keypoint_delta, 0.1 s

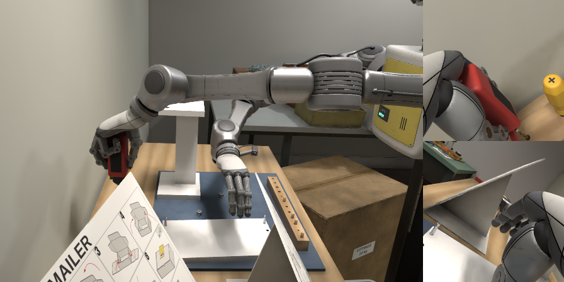R 96 495 848, 5 88 -47, 11 -47 -87, 98, tips 9 -6 134, 25 109 135, 7 108 136, -11 109 131. L -201 381 848, -2 100 7, 100 2 -4, 35, tips 14 -24 133, 25 -76 135, 6 -76 135, -11 -47 60. Base. Camera 590, 2 35 94, 100 -6 0

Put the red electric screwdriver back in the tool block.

R500500500500502504501498496t500499500m500500500r500500500 L500519501486500500516501499t508453480i497525491m499525488r500500500 B500500500
